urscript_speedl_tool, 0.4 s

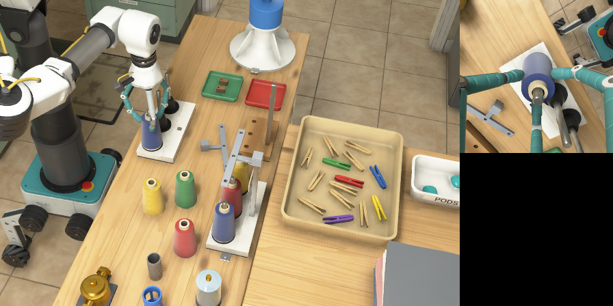R -175 1098 1079, 0 100 0, -28 0 96, 41, tips 0 -25 199, 25 15 199, -24 14 200. Base. Camera 1214, 2 75 66, 100 -3 0

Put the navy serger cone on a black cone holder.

speedl(in_tool([-0.001, -0.006, -0.081, 0.00, 0.00, 0.00]), a=5)
rq_move(181)
set_thumb([0.000, -0.020, 0.000])
set_index([0.014, 0.009, 0.000])
set_middle([-0.016, 0.009, 0.000])
set_base([0.000, 0.000, 0.000])
